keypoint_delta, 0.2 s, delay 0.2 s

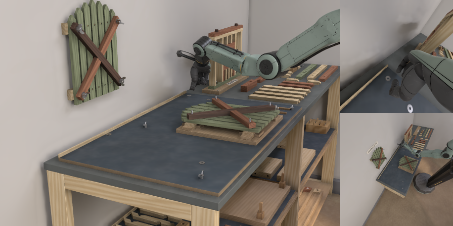R 99 537 2107, -20 98 5, 24 0 97, 13, tips 22 34 129, 24 79 130, 8 53 90, -13 48 80. Base. Camera 580, -1 29 96, 100 2 0

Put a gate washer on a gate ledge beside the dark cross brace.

R492507501502501505500501496t500500500m500500500r500500500
